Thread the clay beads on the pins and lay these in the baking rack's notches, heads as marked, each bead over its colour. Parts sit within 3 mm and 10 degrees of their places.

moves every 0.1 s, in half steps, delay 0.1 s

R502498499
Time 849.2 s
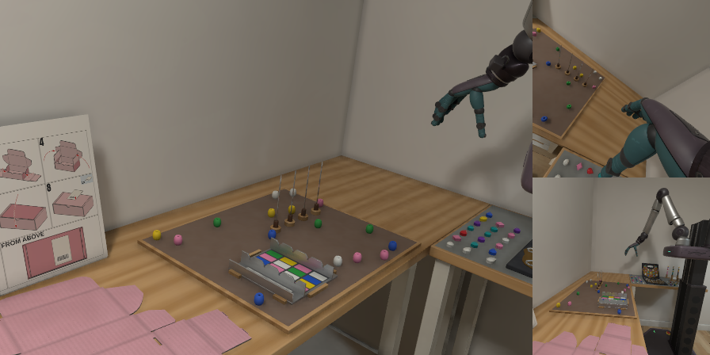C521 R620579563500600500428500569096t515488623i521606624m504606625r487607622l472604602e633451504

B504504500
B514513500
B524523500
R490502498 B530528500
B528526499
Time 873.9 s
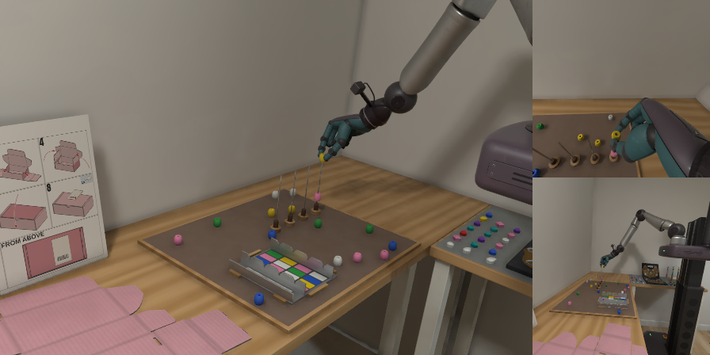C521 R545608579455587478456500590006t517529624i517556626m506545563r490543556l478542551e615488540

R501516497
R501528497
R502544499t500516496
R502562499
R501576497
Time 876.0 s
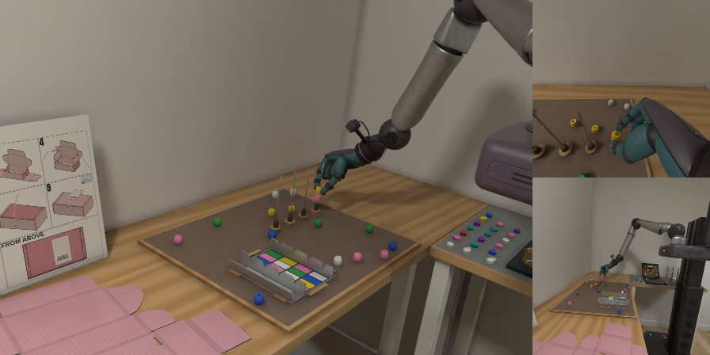C521 R545631578455587478456500590013t516525625i517560626m506545563r490543556l478542551e609506546

R578500463504502494500t500497500i499511500m500500506r500498507l501498506
R594504436505502491500t500502500i499502500m500500506r500499504l501499503
R601506411505500491500m500501506r500500504
R599508392505500491500m500500505r500500502l500500502e490478491
R596512381503500492500r500500502
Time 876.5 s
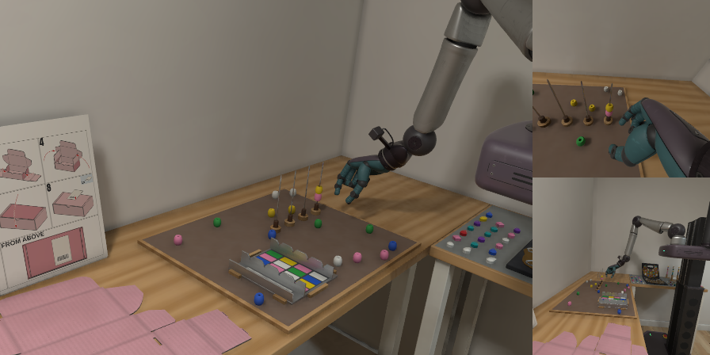C521 R561632568459589481457500590024t515520625i515573625m507543572r490541563l478540556e611501544

R591516376503498492500r500500502
R591520374503498492500r500500502l501500502
R584526379503498492500r500499501
R576528390503500492500r500499501
R559528412
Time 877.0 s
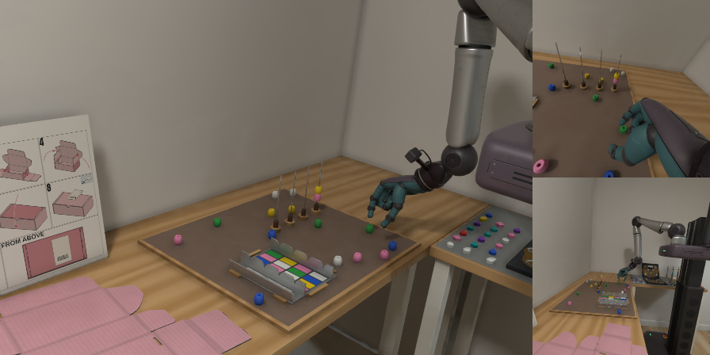C521 R579635544464592483456500590024t515520625i515573625m507543574r490541566l479539559e610503545

R542524437
R524516465501498497500
R512508482
hold
R502500495500500500500
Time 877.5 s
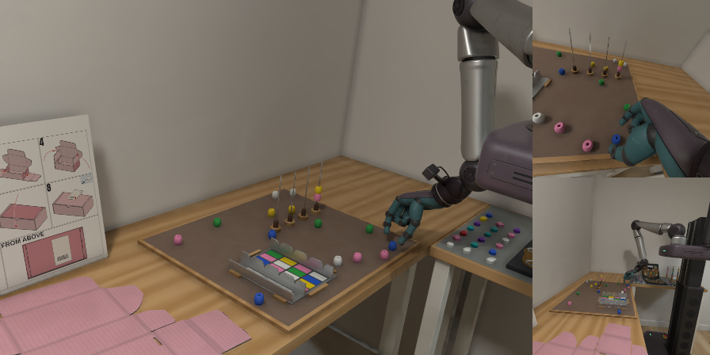C521 R586639535466593484456500590024t515520625i515573625m507543574r490540566l479539559e610510547

hold
hold
R503514501t500506500i500495500
R503526501
R503532501t500506500i500495500
R503528501t500505500i500495500
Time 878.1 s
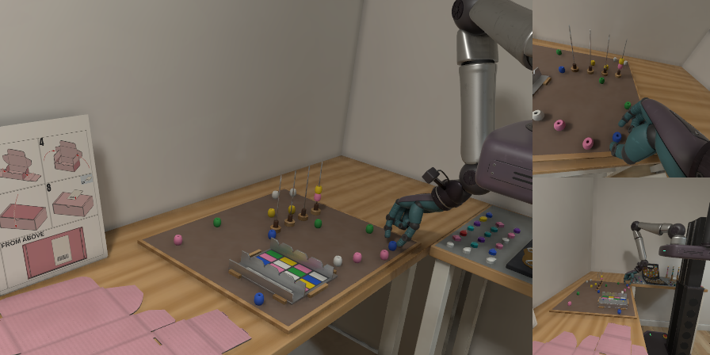C521 R586642535466593484456500590017t515525625i515569625m507543574r490540566l479539559e610512547

R502518499t500505500i500495500
Rt499505500i500495500
Rt499505500i500495500
Rt500505500i501495500
Rt500503500i500496500
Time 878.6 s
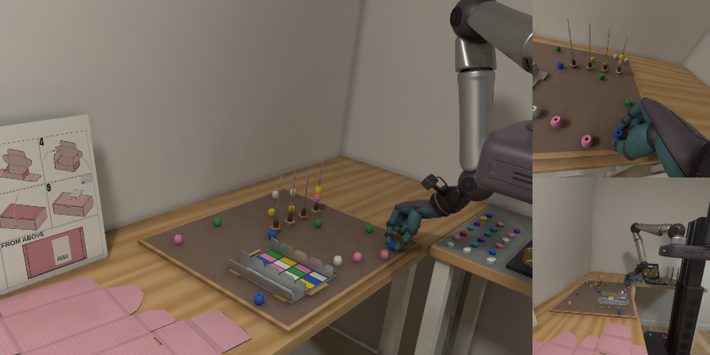C521 R586645535466593484456500590007t515531625i515563626m507543574r490540566l479539559e611516548

Rt501506498i501494498
Rt501512496i501488496m500500497r500500497l500500497
R501498497t502516494i503484494
R500492500i503485495m500500497r500500497
R496478502t502516495i503484495m500500497r500500497l501501498
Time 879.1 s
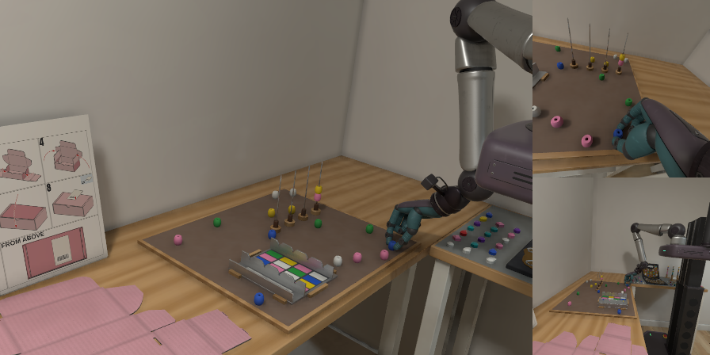C521 R586645535466593484456500590004t515534624i516561625m507544572r490540563l479539557e610516548

R491460509m500500497r500500497l501501498
R477436521m500500497l501501498
R464416538m500500497r500500497l500500498
R450404551
R442398561m500500497r500501497l500500498
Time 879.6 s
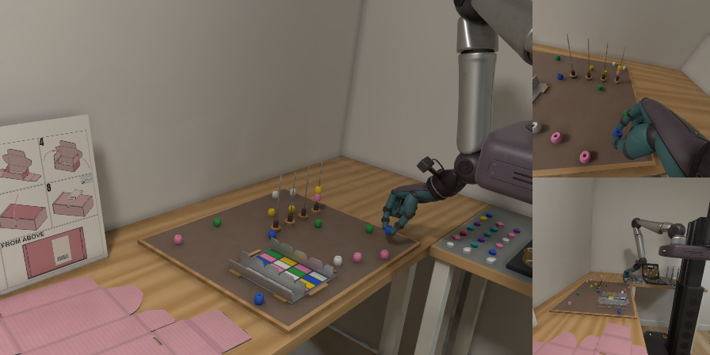C521 R582634539466593484456500590003t515534624i516560626m507544567r490540559l479540554e610506546

R435398566
R431400570m500500497l500501498
R428404574
R425408577m500501498r499501499
R420414582
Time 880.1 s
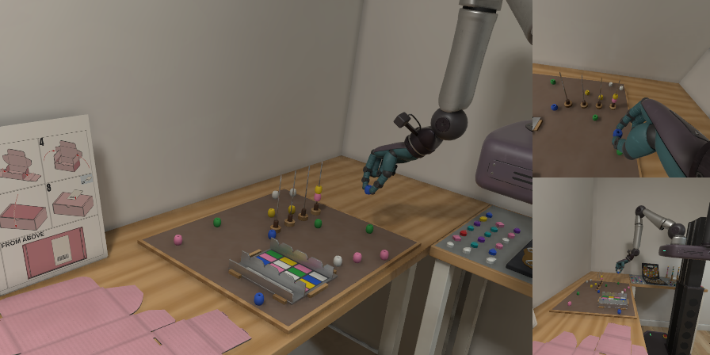C521 R569615552466593483456500590003t515534624i517560626m507544564r490541557l478541552e608483536

R417424585
R414438587r500502499
R415454588
R420480582
R432504570
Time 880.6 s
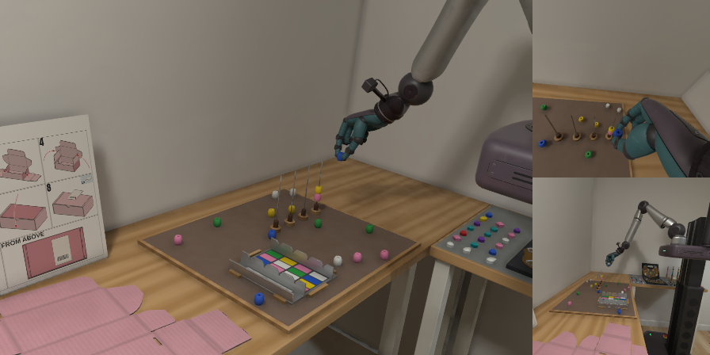C521 R552603570466593483456500590004t515534624i517560626m507545563r490543556l478541551e610475530

R454522549
R473528527
R488522512
hold
hold
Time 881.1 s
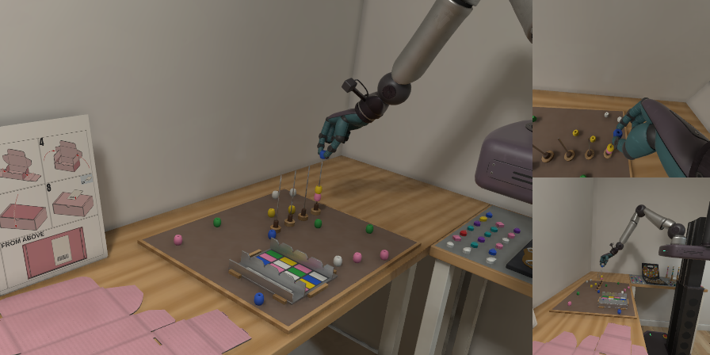C521 R544607578466593483456500590004t515534624i517560626m507545563r490543556l478541551e608482535

Rt503515495
hold
hold
R502500499
R503504497
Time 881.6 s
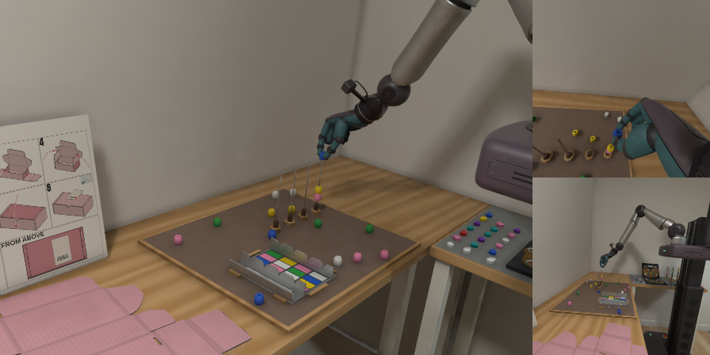C521 R544607578466593484456500590004t516534624i517560626m507545563r490543556l478541551e607483535

R503508497
R503512497
R502514499e486512502
R502518499
R501530497
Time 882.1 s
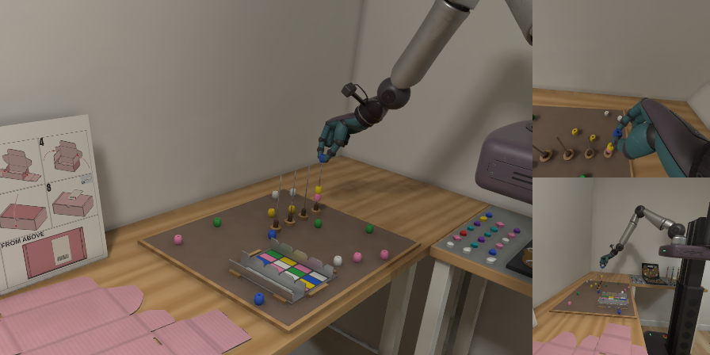C521 R545609578466593484456500590004t516534624i517560626m507545563r490543556l478541551e606484535

R501546497
R501566497
R501578497
R503574497
R503558497
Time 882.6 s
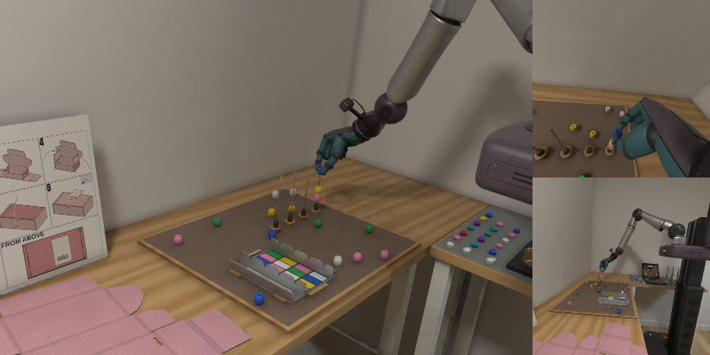C521 R544619578466593484456500590003t516534624i517560626m507545563r490543556l478541551e602491538

R503538497
hold
hold
hold
hold
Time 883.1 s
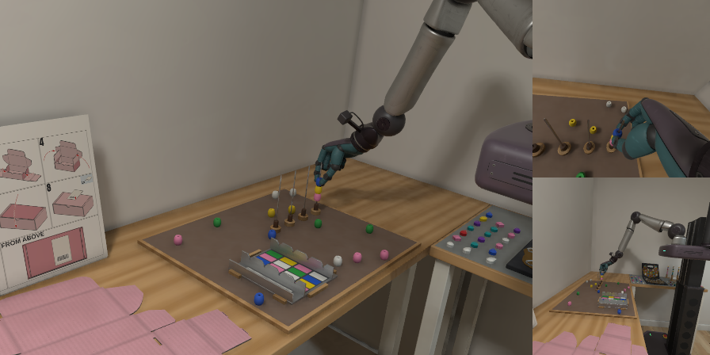C521 R544625578466593484456500590003t516534624i517560626m507545563r490543556l478541551e600497540

hold
R501500497t501507498i501492498
R501498497t499500500i500499500
Rt500498500i500502500
R504498498t500496500i500504500
R509502505t500490500i499510500m500500502r500499502l500499502
R517506514t499487500i499512499m500499506r500500504l500499504
R525514532t499491500i499509499r500499504l500499503
R529524551i499504500m500500506r500498506l501499505
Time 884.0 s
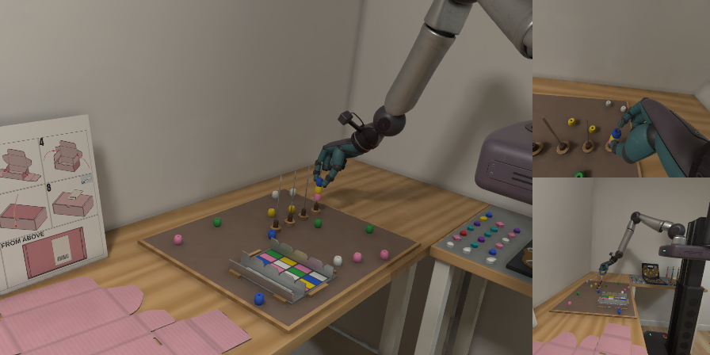C521 R545625578466593484456500590018t516524624i516570626m507544565r490543558l478541553e601497540

R511532569m499500506r500498505
R486538583i500499500r500500503l501499504
R454540588r500500502l500500502
R432542587r500500502
R422540581m500500501l500500501
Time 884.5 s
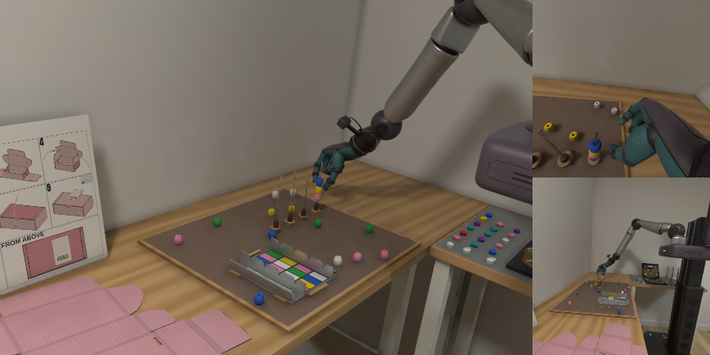C521 R545632591466593483455500589023t515520624i515573625m506544573r490541564l479539559e611509547

R426534570r500499501
R446524555
R464516538
R481510522
hold
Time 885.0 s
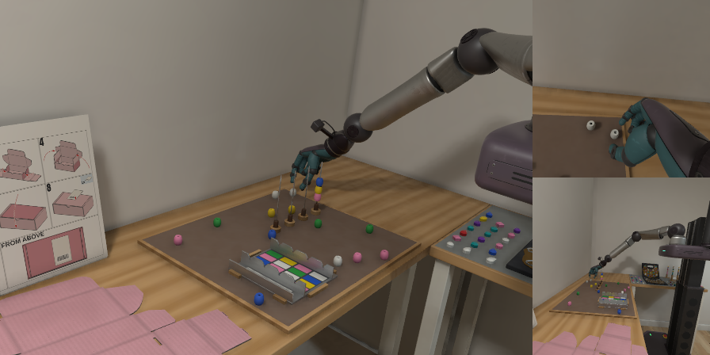C521 R532639604467593483455500589023t515520624i515573625m506543574r490540566l479539560e619535550

hold
hold
hold
R498512496t500505500i500496500
R498524495
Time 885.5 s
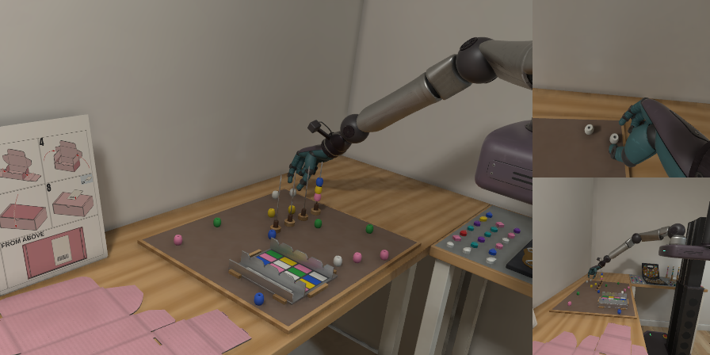C521 R530639606466593483456500590023t515520624i515573625m506543574r490540566l479539560e619538549

R498530495t500505500
R500526496t500504500i500496500
R501518497t500504500i500496500
Rt500504500i500496500
Rt500504500i500496500
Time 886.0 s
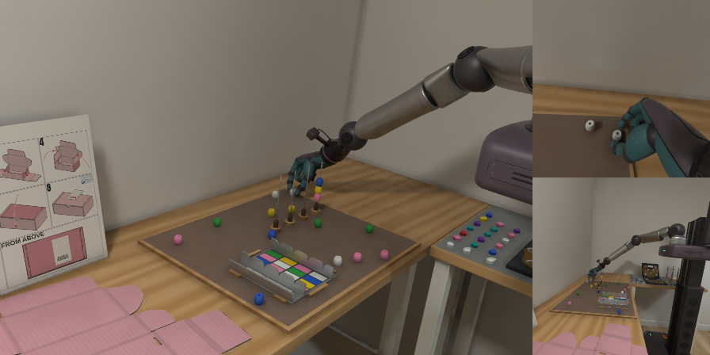C521 R530644605466593483456500590013t515528624i516567625m506543574r490540566l479539560e618543549

Rt500504500i500496500
Rt500504500i500496500
Rt500504500i500495500
Rt500502500i500497500
R501496497t500505498i500495498l500500499
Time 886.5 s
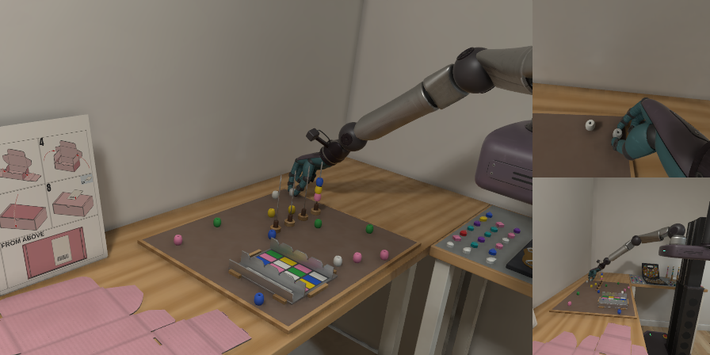C521 R530645605466593483456500590006t516532625i516563626m506544574r490540566l479539560e618543548

R501492497t500511496i501489496m500500497r500500497l500500497
R502476495t501516495i502485495l501500497
R503454492m500500497r500500497
R507424482m500500497r500500497l501501498
R513398470m500500497l501501498
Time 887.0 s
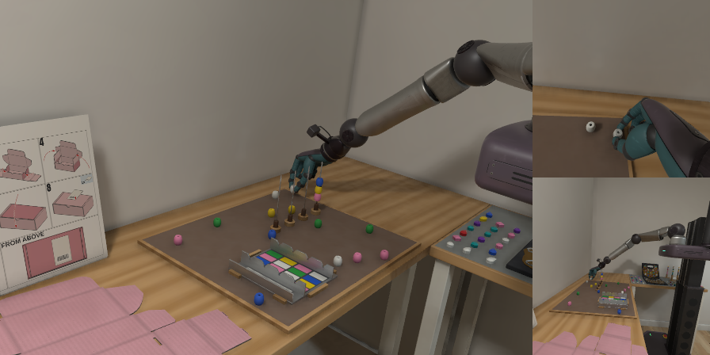C521 R530641605466593484456500590004t515534624i516561625m506544571r490540563l479539557e618539549

R521380458m500500497r500500497l500500498
R528370450m500500497r500500497l500500498
R533370441
R536374434m500500497r500501497l500501498e476334447
R539388421
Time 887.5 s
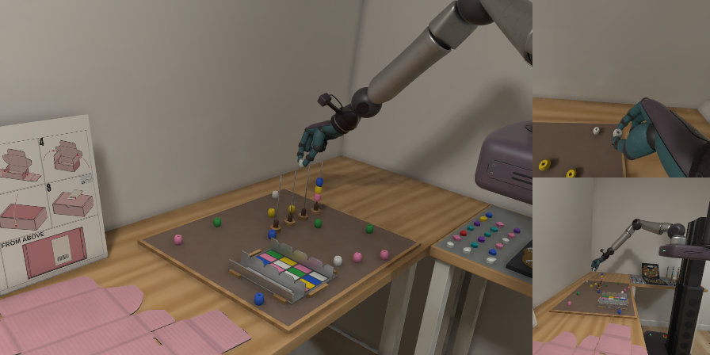C521 R534617597466593484456499590004t515534624i516561625m506544567r490540559l479540553e612507546

R542406413m500500497l500501498
R543444411
R542478418t502514495m500501498r499501499l500501499
R531508438
R520522462
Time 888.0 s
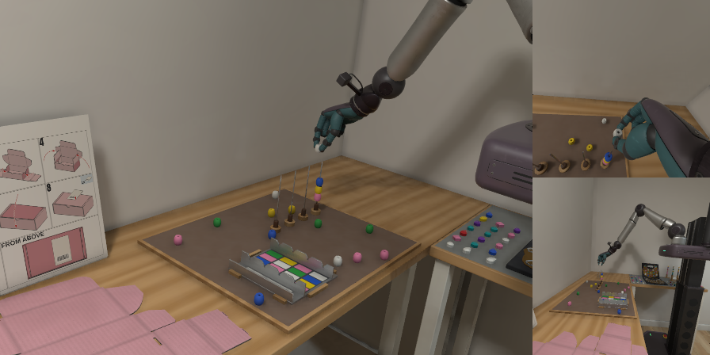C521 R542604581466593484456499590004t515534624i516561625m506545563r490541557l478541551e605482534

R512520482r500502499
hold
hold
hold
hold
R500500496
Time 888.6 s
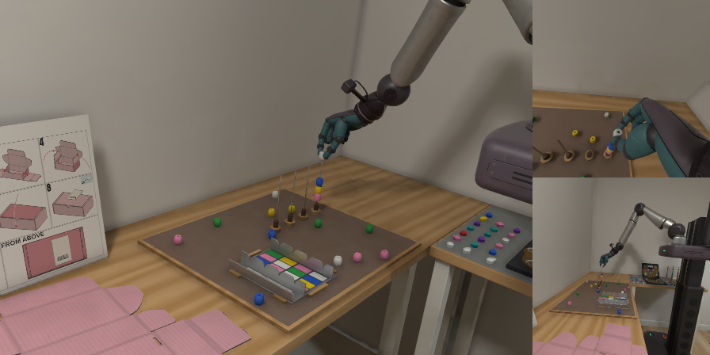C521 R544607578466593484456500590004t515535624i516561625m506545563r490543556l478542551e601481532

R502502495
R502506495
R503512497
R503516497
R502520499
R502534499
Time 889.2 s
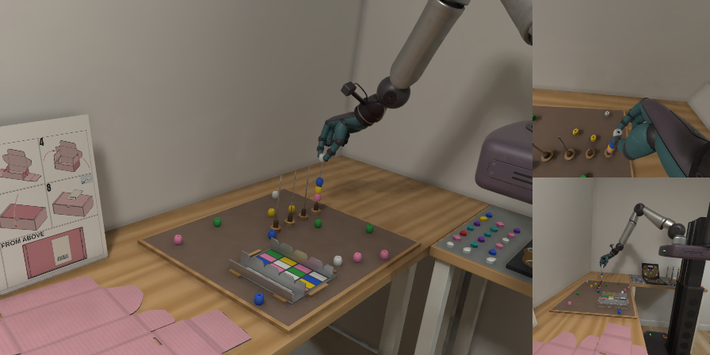C521 R544609577466593483456500590004t515535624i516561625m506545563r490543556l478542551e600483533

R502550499
R501558497
R501556497
R501540497
R503524497
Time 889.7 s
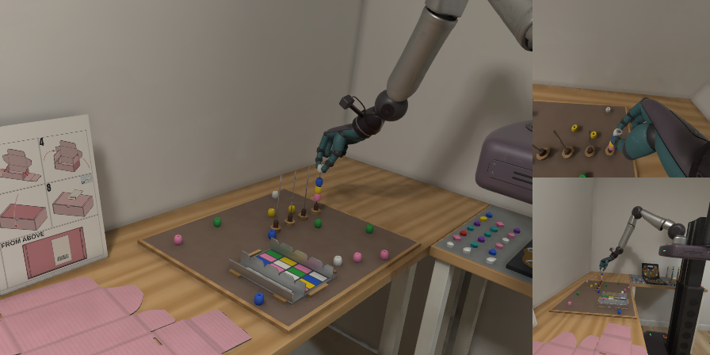C521 R544617577466593484456500590003t516535624i516561625m506545563r490543556l478542551e597489535

hold
hold
hold
hold
hold
Re525506513
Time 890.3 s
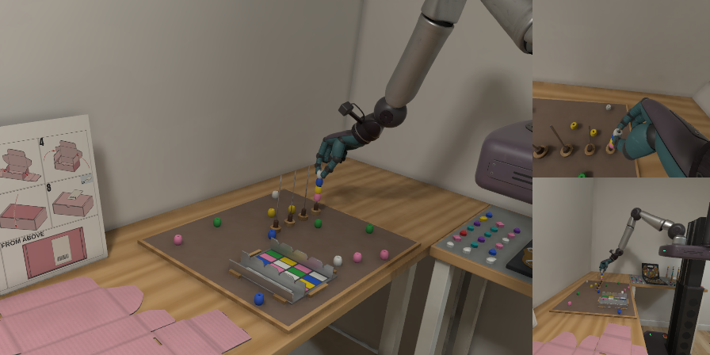C521 R544620577466593484456500590003t515535624i516561625m506545563r490543556l478542551e596491536

Re547508523
Re563512529
Re565514528
R502498499t500507498i501492497e554514522
Rt500501500i500499500e537508514
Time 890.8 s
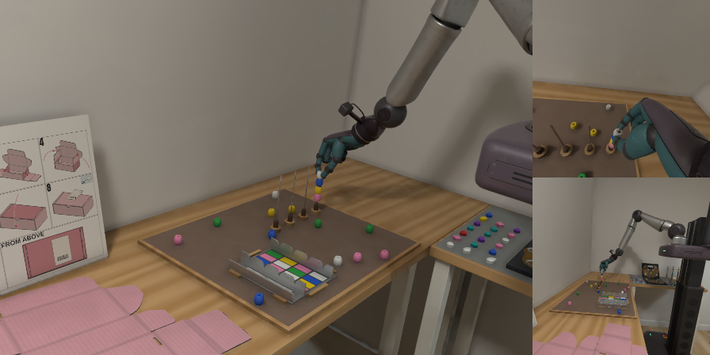C521 R544620577466593484456500590003t515535624i516561625m506545563r490543556l478542551e604493539

R501496497t500498500i500502500
R499496498t500496500i500504500
Rt500490500i500509500m500500502r500499502l500499501
Rt500490500i500509500m500498504r500498504l501498503
R502494499501498497500i500506500m500499508r500497505l501498506
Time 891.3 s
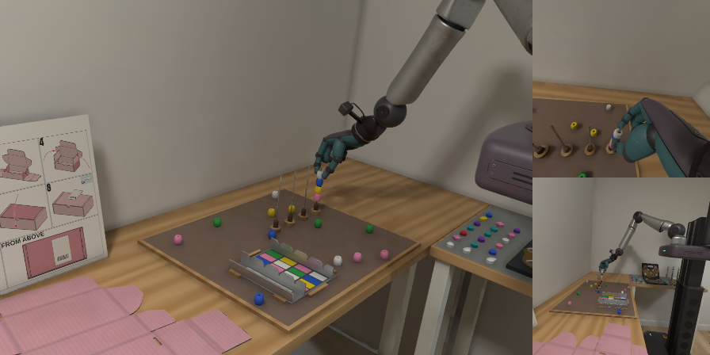C521 R544620577466593484456500590014t515528624i515568625m506545564r490542557l478541552e608494541

R499488498505496491500m500499508r500499506l501498504
R498484496512492482500m500500506l500500502
R495480494516488471500m500500502r500500504l500500502
R492478492520484462500m500500502r500500502l500500502
R490478493523482459500r500500502
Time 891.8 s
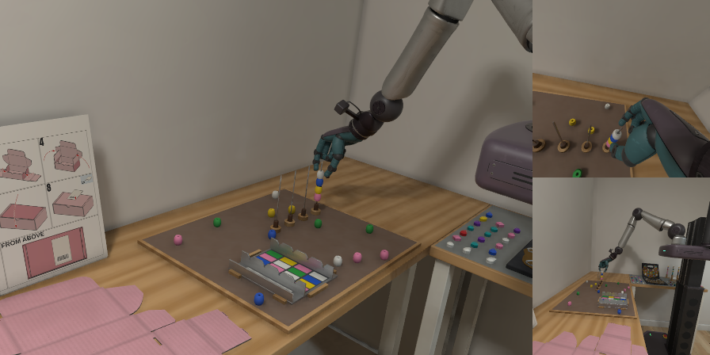C521 R544618577477596487452500588020t515522624i515572625m506543573r490541564l478539557e601490537

R490482493527480457500r500500502l500500502
R490486493528480459500
R490490493530480460500
R492492492530482460500
R492496492532482459500
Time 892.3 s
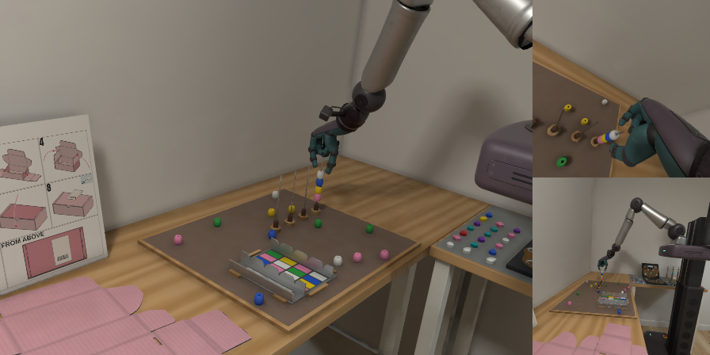C521 R544615576505600504440500580021t515522624i516572625m506543574r490541566l478539559e577485519

R492496492533482461500
R492498492534480463500
R494500492534480463500
R494502492537480464500
R496504491537480464500
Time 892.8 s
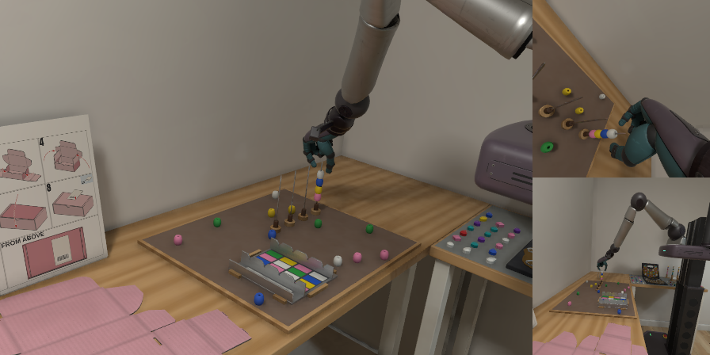C521 R543615576529592527430500572021t515522624i516572625m506543574r490541566l478539559e554494494

R496508491537480466500
R497516493538480468500
R497528493539480469500
R498542495539480469500
R498548495538482472500
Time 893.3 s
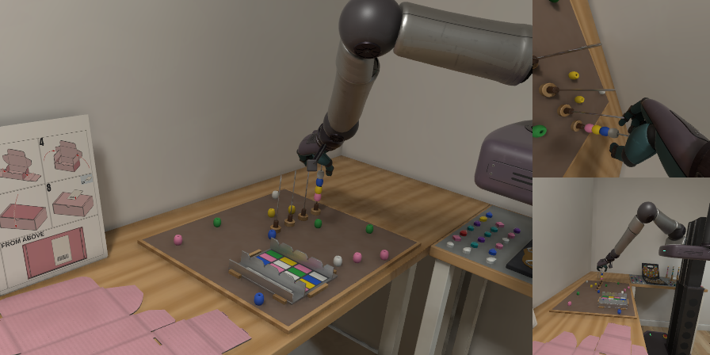C521 R543618575542573553422500562021t515522624i516572625m506543574r490541566l478539559e541519467

R498546496530486480500
R499534498522490486500
R502520499
hold
hold
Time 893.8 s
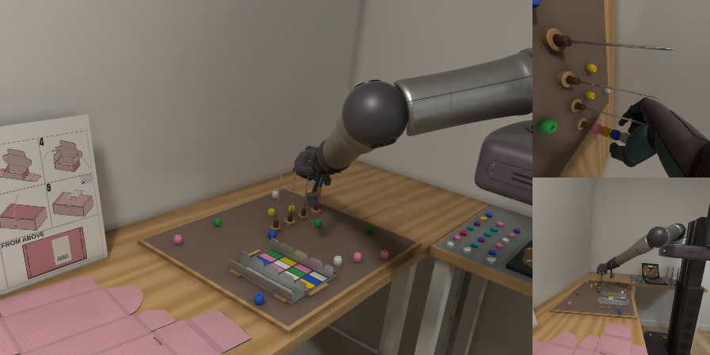C521 R542624575546558568417500556021t515522624i516572625m506543574r490541566l478539559e545550450

hold
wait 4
R505500502
hold
hold
hold
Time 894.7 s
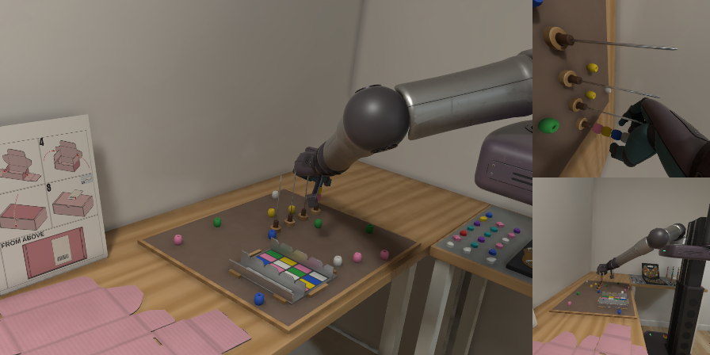C521 R542625576546557568417500556021t515522624i516572625m506543574r490541566l478539559e545551449

hold
R503500503t500504500i499496500
R505500506
R505500506i500496500
Rt500503500i500495500
Ri500495500
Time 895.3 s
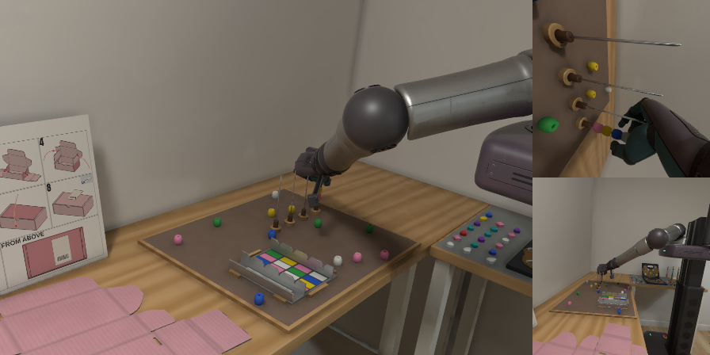C521 R543625576546557568417500556015t515526624i515568625m506543574r490541566l478539559e545552450

Rt500503500i500495500
Rt500503500i501495500
Ri501495500
Rt500503500i501495500
Rt500503500i500495500
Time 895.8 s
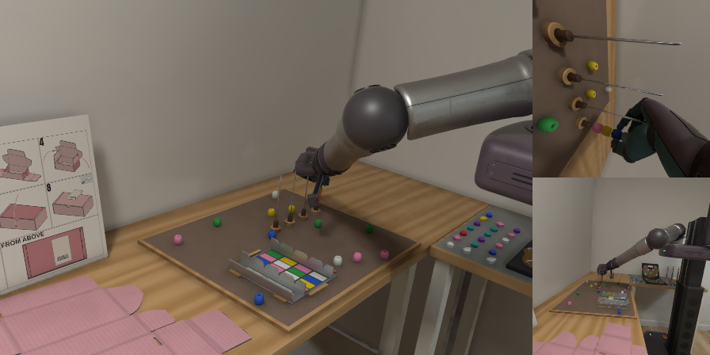C521 R543625576546557568417500556008t515529624i516561626m506543574r490541566l478539559e545552450

Rt500501500i500498499
Rt501506498i501493497m500500499r500500498l501500499
Rt501511497i502489496m500500497r500500497l501500497
Rt501514496i502487496
R503496501t501514496m500500497r500500497
